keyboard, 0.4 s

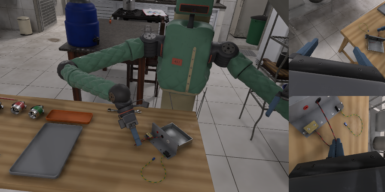R 12 594 627, 41 76 -50, 11 -58 -81, 0. L 480 379 529, -57 65 -51, -61 9 79, 110. Camera 621, 3 51 86, 100 -6 0

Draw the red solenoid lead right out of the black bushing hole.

R> a5 s1 i1 e1 l1 z8
